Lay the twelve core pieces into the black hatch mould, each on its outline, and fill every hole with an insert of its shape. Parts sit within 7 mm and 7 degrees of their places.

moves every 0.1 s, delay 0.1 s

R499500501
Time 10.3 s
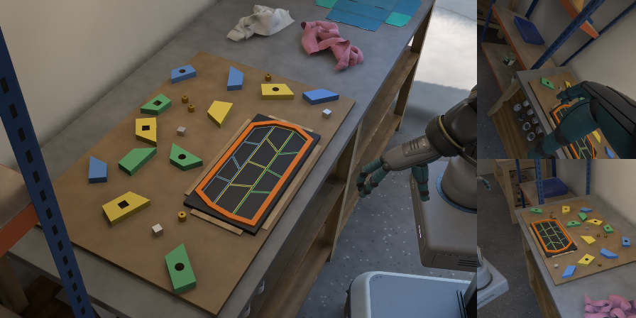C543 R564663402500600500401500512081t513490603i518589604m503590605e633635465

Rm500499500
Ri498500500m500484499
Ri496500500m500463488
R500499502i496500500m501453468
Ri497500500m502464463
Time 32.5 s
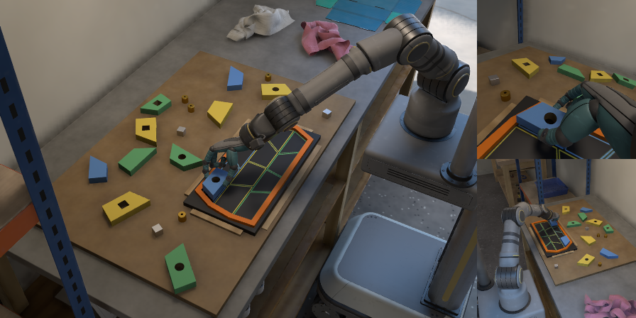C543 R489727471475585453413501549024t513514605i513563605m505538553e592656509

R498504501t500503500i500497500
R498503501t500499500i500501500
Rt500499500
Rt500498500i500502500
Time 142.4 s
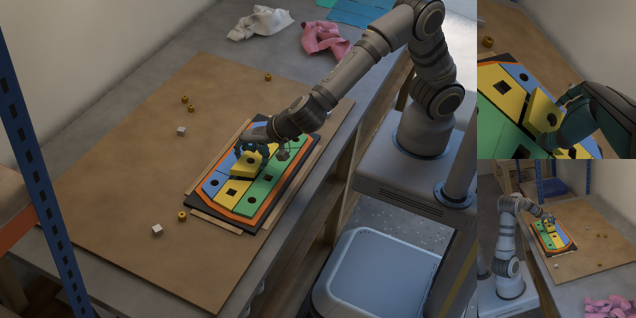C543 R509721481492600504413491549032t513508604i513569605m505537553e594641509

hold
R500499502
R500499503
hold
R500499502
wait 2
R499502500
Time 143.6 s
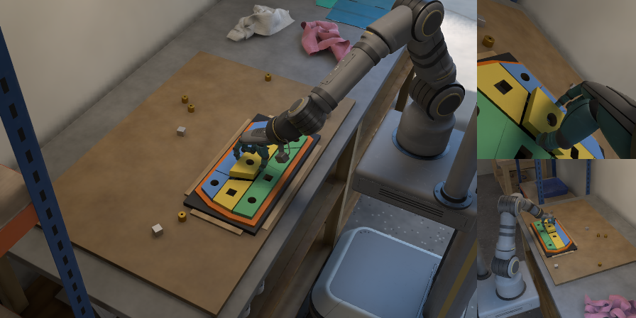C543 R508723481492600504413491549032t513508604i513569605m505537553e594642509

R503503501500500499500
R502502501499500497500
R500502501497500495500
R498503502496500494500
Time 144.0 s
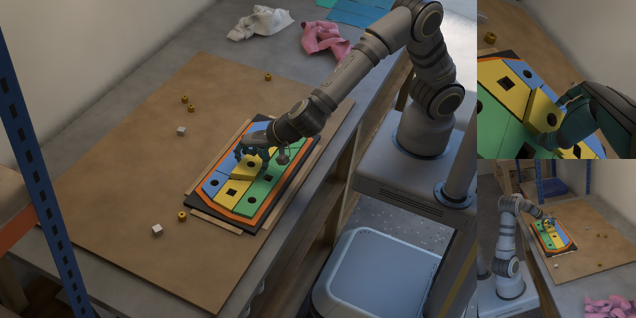C543 R509724481494600503413493549032t513508604i513569605m505537553e593642509

R497503502497500495500
R498503502
R498502502
hold
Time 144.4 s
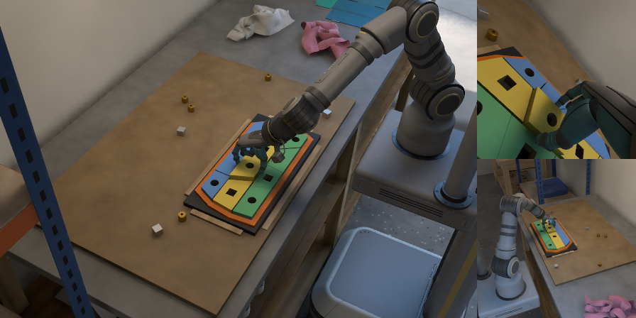C543 R508725481499600501413499549032t513508604i513569605m505537553e592643509

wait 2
R501500501t501508500i500491499
Rt500503500i500497500
Rt500499500i500501500
Rt500499500i500502500
Rt500498500i500502500
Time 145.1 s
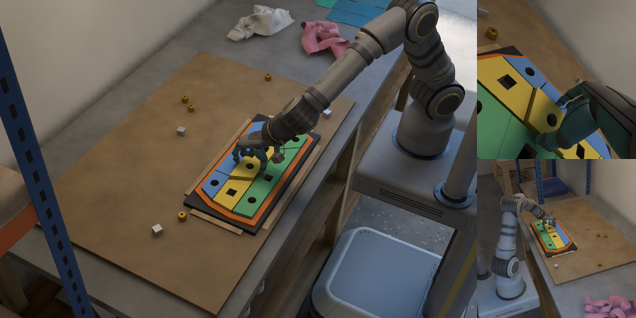C543 R508725481499600501413499549034t513507604i513570605m505537553e592643509

Rt500498500i500502500
Rt500496500i500504500
Rt500497500m500499503
Rm500500505
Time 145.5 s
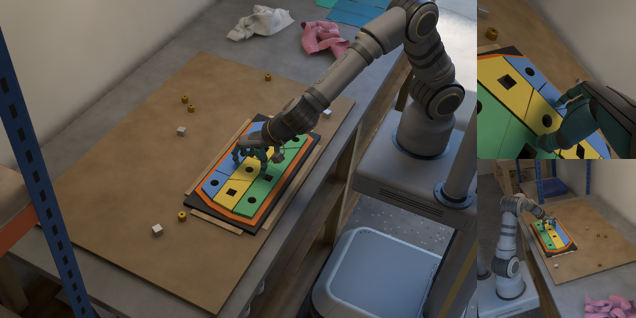C543 R508725481499600501413499549039t512504604i513574605m505537553e592643509

Rm500500505
R499499502t500503500i500497500m500500506
R497497506500499499500t500509500i500492500
R493494513t500512500i500488500m500500503
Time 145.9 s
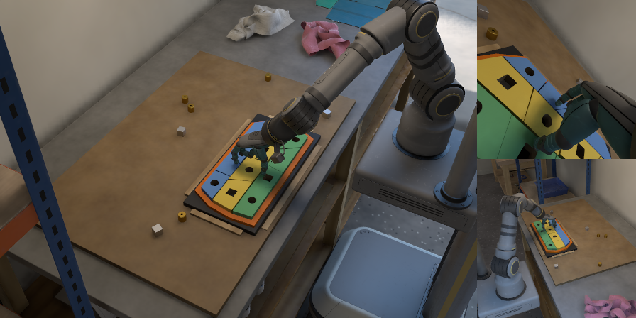C543 R508725482499600501413499549038t512504604i513573605m505537560e591643509

R487489524499498500500t500511500i500488500
R481486535499497500500t500509500i500495500
R475485546499495500500t500497500
R470485553500494500500t501502499i501494499
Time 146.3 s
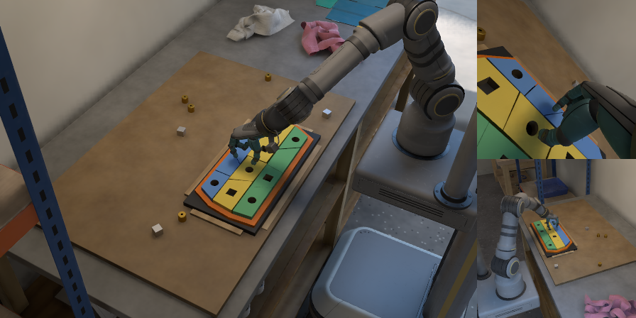C543 R503722490500600500411500546020t512517604i513562605m505537562e592642513

R468489557500494500500t500501500i500497500
R468493559500495500500t500502500
R468497559500495500500t500506499i500496499m500500499
R468498559500494500500t500499500i499500500m500500501
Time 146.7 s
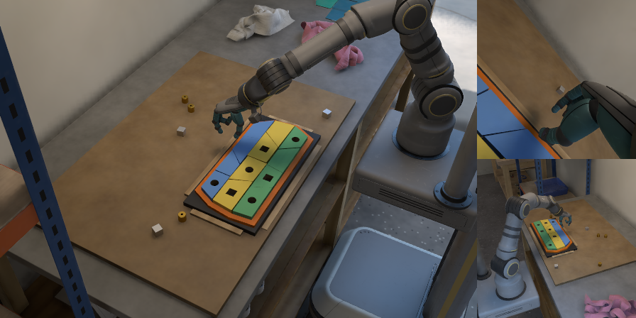C543 R492718509500600500408500540019t513517604i513559605m505537562e588644520

R468499558500494500500t500504500i500497500m499500500
R467500558500494501500t500500501i500502501m500500501
R468501558500494501500i500502500
R468503558500494500500
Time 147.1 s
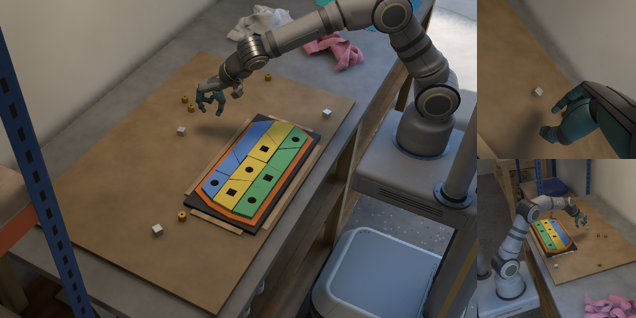C543 R481718529500600500406500534015t513519604i513558605m505537562e581650529

R469505557500494500500
R471507554500495500500
R475508545500496501500
R480508536500497501500
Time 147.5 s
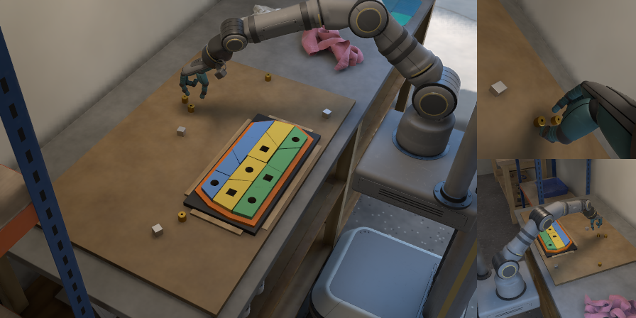C543 R470720548501600500404501527017t513519605i513560605m506537563e572661539

R486507524500497501500
R492505516
hold
R499501503
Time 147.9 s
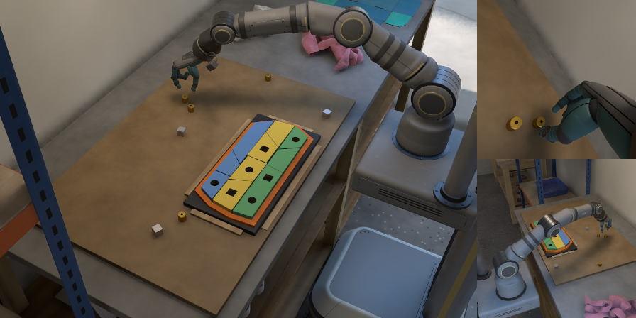C543 R465723557500600500403500524017t513519605i513560605m506537563e569668542

hold
hold
hold
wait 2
R501499500
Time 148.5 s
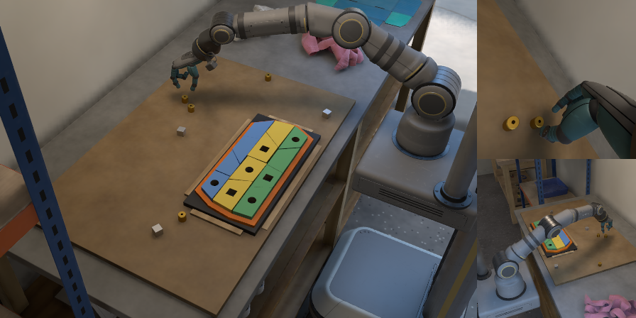C543 R465723557500600500403500524017t513519605i513560605m506537563e569669542

R501499499
hold
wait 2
R500503501
R500508501
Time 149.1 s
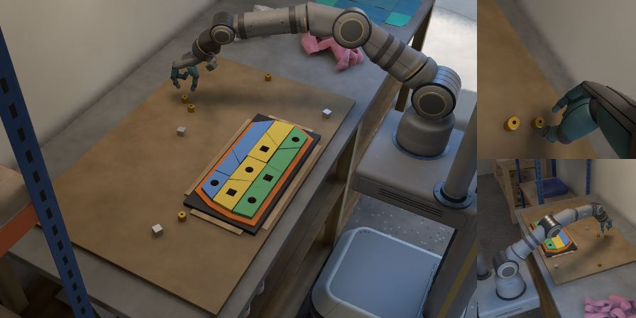C543 R465723557500600500403500524017t513519605i513560605m506537563e569668542

R499513501
R499515501
R499515501
R499514501
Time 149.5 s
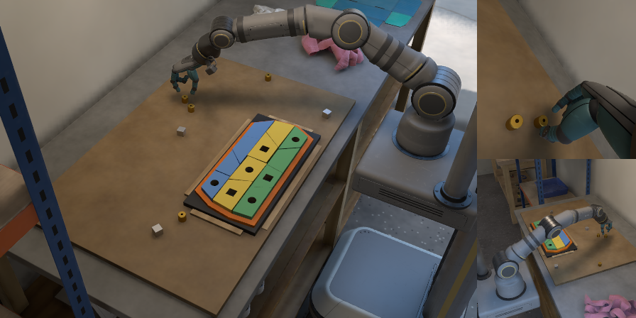C543 R465727557500600500403500524017t513519605i513560605m506537563e568670542

R499511500
R500508500
hold
hold
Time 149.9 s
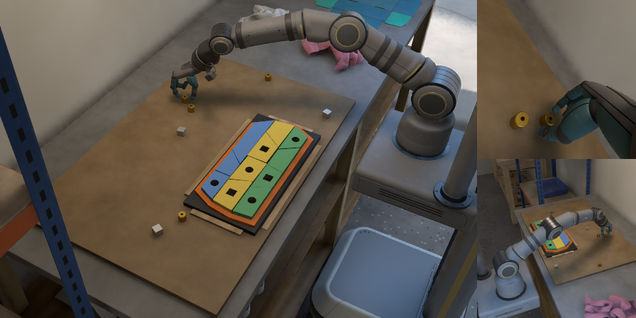C543 R465731557500600500403500524017t513519605i513560605m506537563e567671542

R500499501
Rt500504500i500498500
Rt500506500i500495500
Rt500506500
Rt500505500i500495500
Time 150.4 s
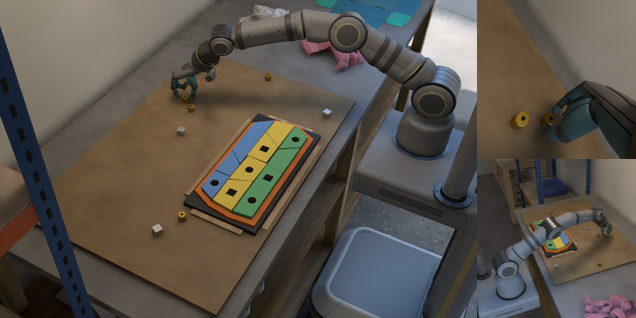C543 R464731557500600500403500524011t513523605i513557605m506537563e567671542

Rt500505500i500495500
Rt500505500
Rt500503499
Rt500507498i501494498m500500498
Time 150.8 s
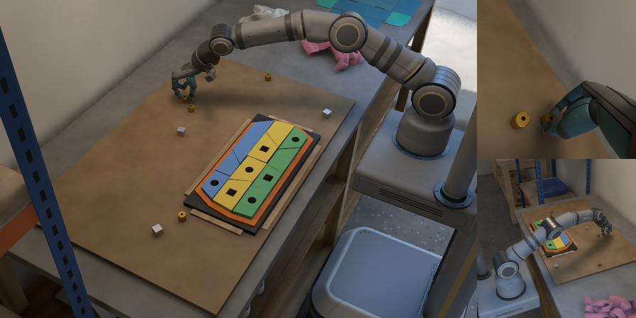C543 R464731557500600500403500524007t513526605i513554606m506537563e567671542

Rt501510496i502490496m500500497
hold
Rt501511497i502489497m500500497
R501494501m500500497
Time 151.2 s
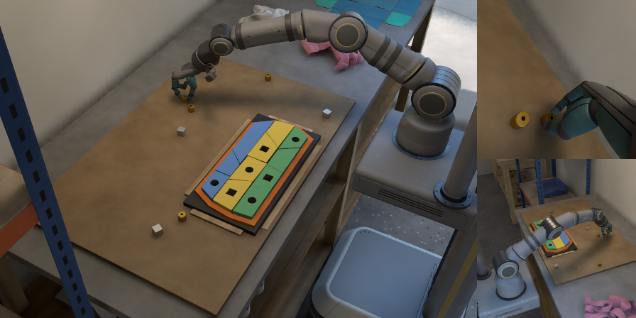C543 R464731557500600500403500524005t513527604i513553605m506537560e567671542

R501487501
R500478501m500500497
R501472499
R503469495500502499500
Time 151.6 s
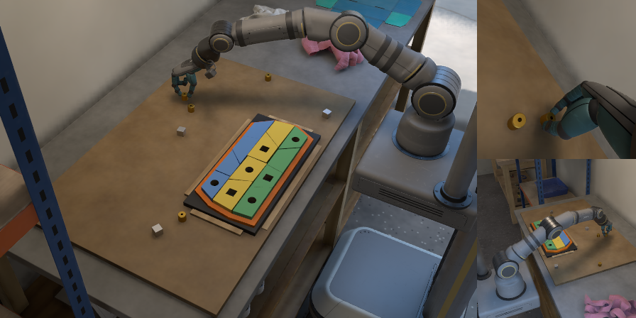C543 R465727557500600500403500524005t513527605i513553605m506537556e568670542

R507470488500504499500m500500498
R513477477501507498500
R519486466501510498500
R526493456502513497500m500501498e517467474
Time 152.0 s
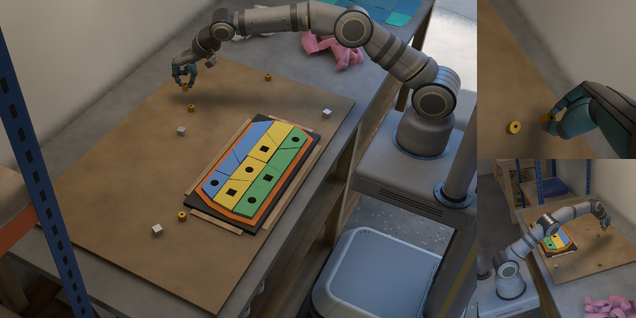C543 R467718552501600501404501529005t513527605i513553605m506537554e571662537

R530497449502516496500
R533498445502517496500
R533499443501517496500
R533499443501517496500
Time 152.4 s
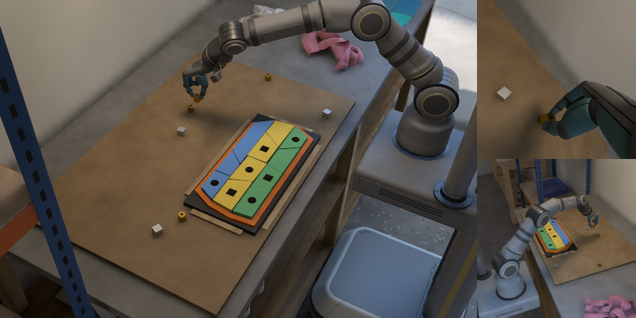C543 R477717534505600502411504546006t513527605i513553605m506538553e577652526

R532500444500518495500
R532499444500518495500
R532499444500518495500
R533500444500517495500
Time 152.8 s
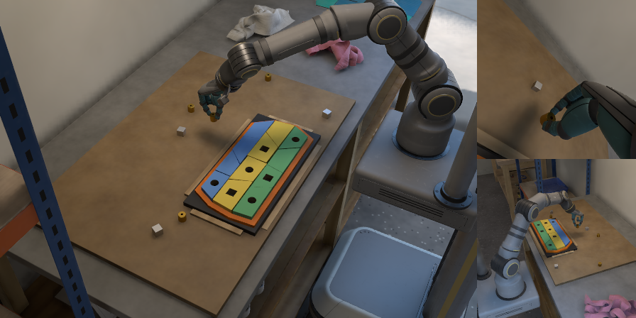C543 R489716514511599501424508564006t513527605i513553605m506538553e580649516

R532502444500517495500
R531503446500516495500
R529504449500515496500
R526505457499513496500
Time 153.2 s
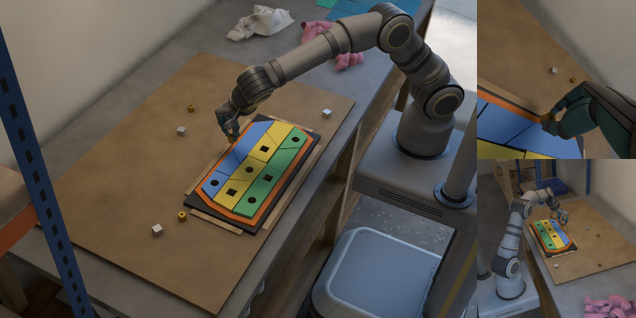C543 R500717494516599499438511578006t513527605i513553605m506538553e581651507

R521505466499511497500
R514505477499508498500
R508503486
R504502494500502499500
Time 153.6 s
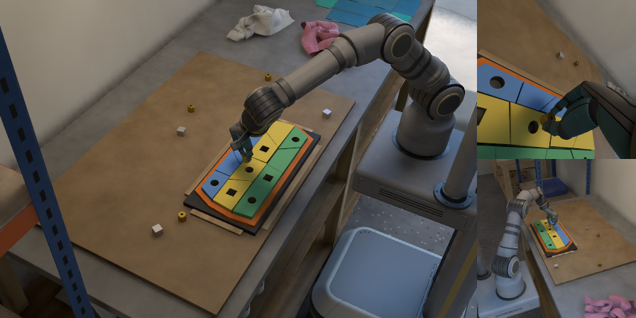C543 R507719482519598496449513585006t513527605i513553605m506538553e580653503

hold
hold
hold
hold
hold
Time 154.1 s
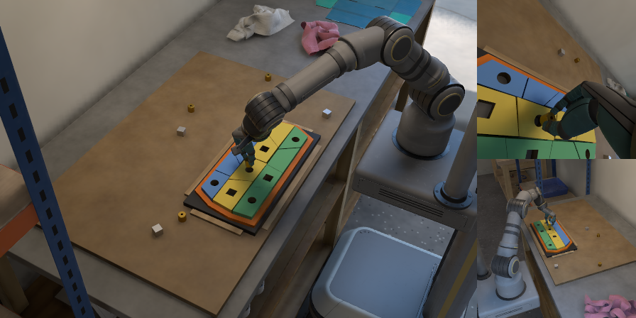C543 R508720481519598496450514586006t513527605i513553605m506538553e580653503

hold
R500499502
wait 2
R500503501
R501507501
R501509501
R501508501
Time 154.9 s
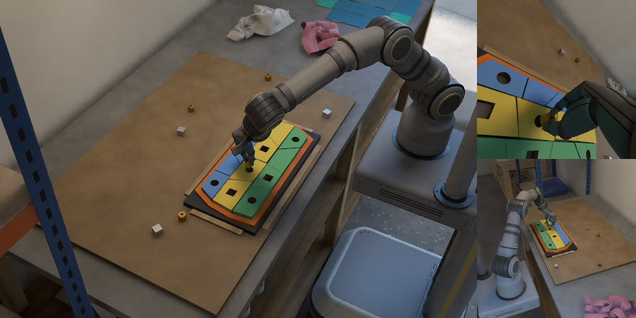C543 R508721482519598496450514586006t513527605i513553605m506538553e580653503

R501506501t502511497
R500504501500500501500
R499502501500500502500
R498500502500500503500
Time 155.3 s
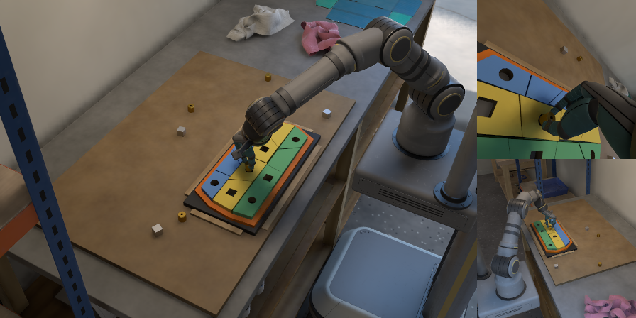C543 R508723482519598496450513586006t514527605i513553605m506538553e579653502

R500500501501500507500
R503501501503500511500
R505502500503500514500
R505503500503500513500t500508498i500492498
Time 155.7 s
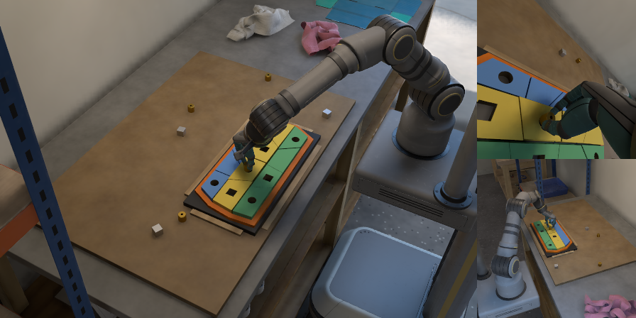C543 R508724482510599498449507586006t514527605i513553605m506538553e583651502

R504504500502500509500t500503499i500497499
R502504500t500499500i500501500
Rt500499500i501501500
R500501501t500498500i501502500
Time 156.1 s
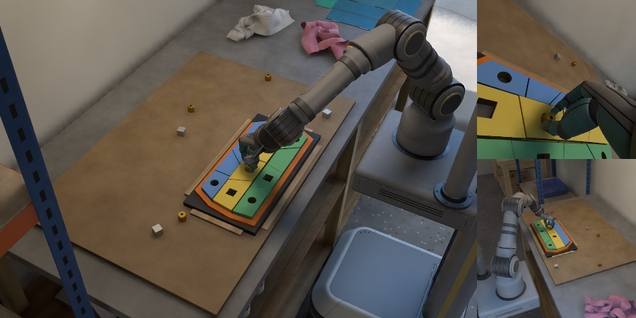C543 R508725481500600500449500586008t514526605i513555606m506538553e585649501

Rt500498500i500502500
Rt500494500i500504500m500500502
Rt499495500i499502500m500499505
hold
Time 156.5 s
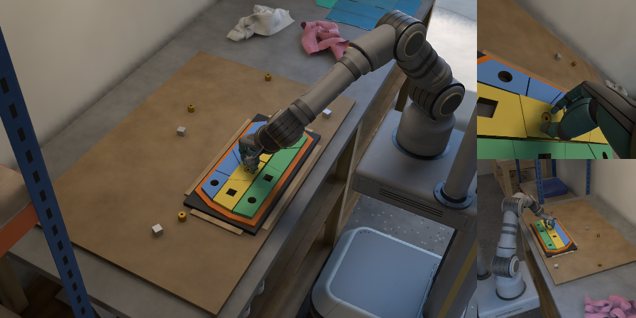C543 R508725482500600500449500586013t514522605i513558606m506538554e585649501

R501498503t499498500i500501500m500500505
R502496510500502500500m500500505
R503492521500504500500i500501500
R505488537500508500500m499499503
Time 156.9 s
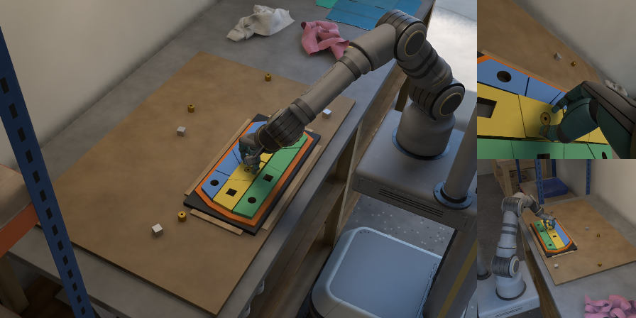C543 R509725483500600500450500586016t513520605i513559606m506537560e586648503

R507486552500511500500
R510485566500514500500
R511486574500516500500
R512490577500517500500
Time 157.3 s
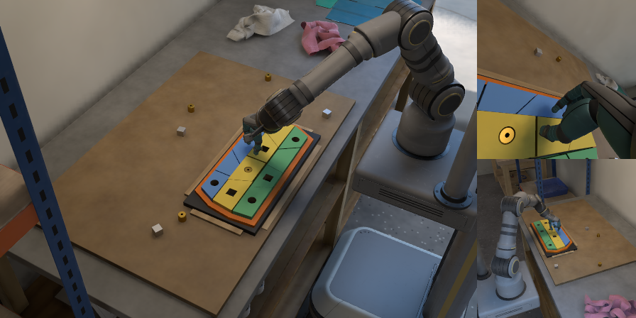C543 R511720501499600500462500592016t513520605i513559606m505536562e591643510

R512494578500517499500
R512497578500517499500
R512499578500517499500
R512499579500517500500
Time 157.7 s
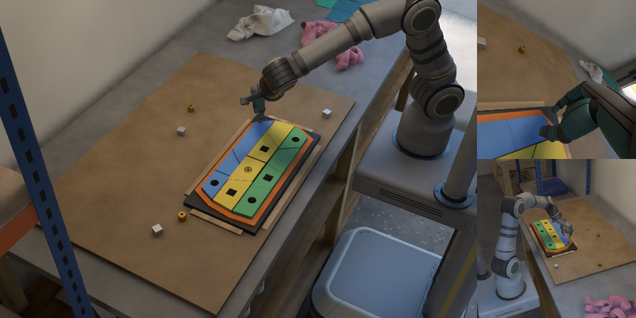C543 R515718528500600500481500598016t513520605i513559606m505536562e594640516

R512500579500518500500
R511501579500518500500
R511504577501517500500
R511506575501516500500
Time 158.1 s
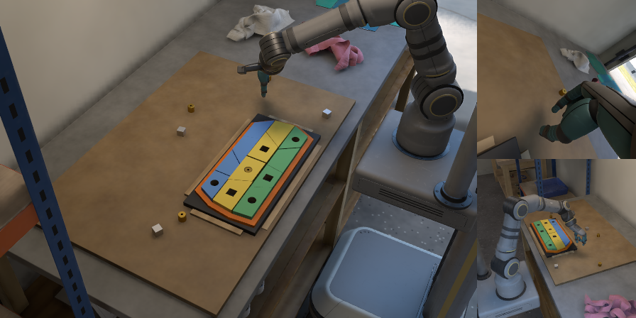C543 R519718555500600499503501600016t513520605i513559606m505536562e593641522

R511508569501515500500
R509508558500513500500
R507508544500510500500
R504506529
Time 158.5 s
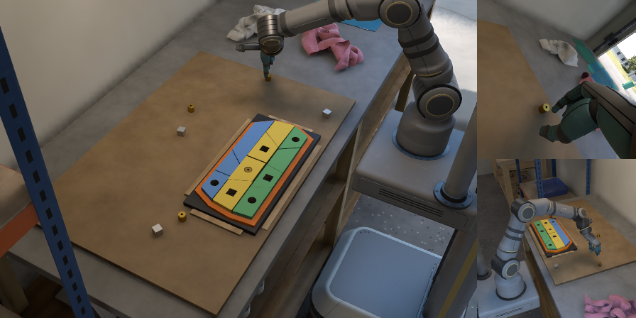C543 R523721578500600500520500598016t513520605i513559606m505536562e588644527

R503505517501503500500
hold
hold
hold
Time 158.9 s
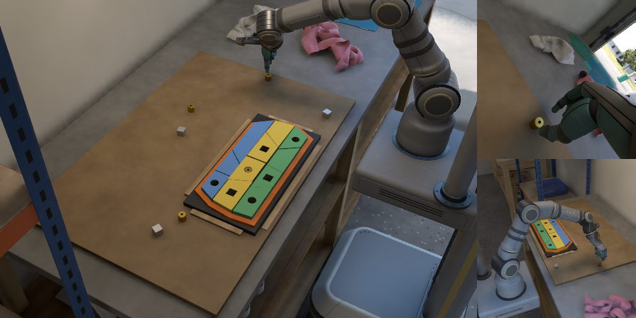C543 R524723584500600500524500597016t513520605i513559606m505536562e586645528

hold
hold
hold
R500500499
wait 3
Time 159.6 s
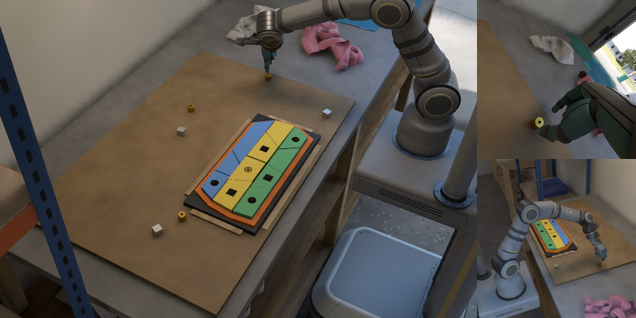C543 R524723583500600500524499597016t513520605i513559606m505536562e586645528

R500504501
R500508502
R501513502
R501515503e496503505
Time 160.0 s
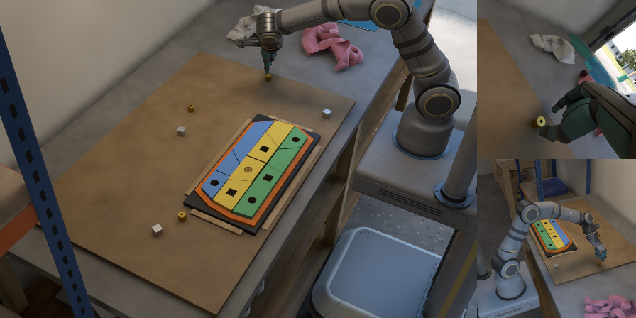C543 R524725584500600500524499597016t513520605i513559606m505536562e585646528

R501516502
R500514502
R500511501
R500507501
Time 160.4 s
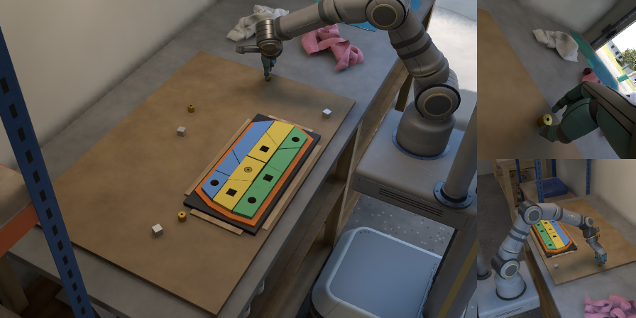C543 R524730584500600500524500597016t513520605i513559606m505536562e584647530

R501504501
hold
R500500501
Rt500504500i500496500
Rt500507500i500494500
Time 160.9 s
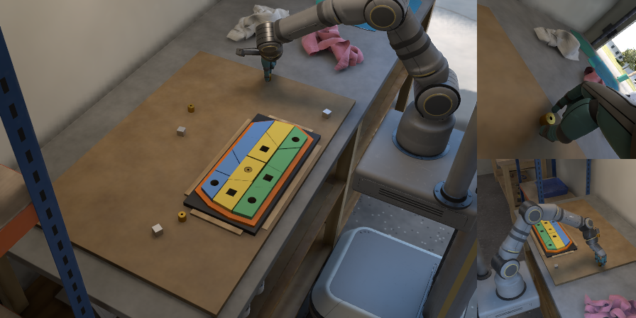C543 R524731584500600500524500597015t513520605i513559606m505536562e583647530

Ri500494500
Rt499506500i500494500
Ri500495500
Rt500505498i500495498
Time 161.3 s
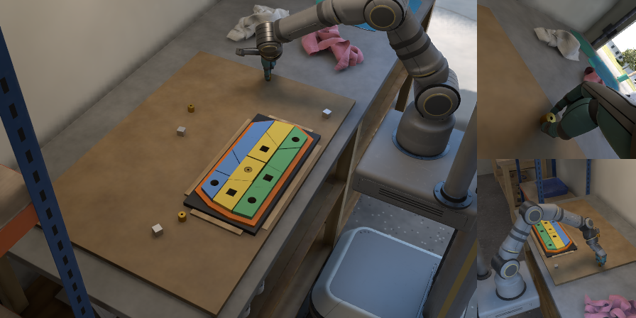C543 R524731584500600500524500597007t513525605i513554606m505536562e583647530

Rt501509497i501491497m500500498
Rt502511496i502489496m501500497
hold
R500494500t501507498i501493498m500500497
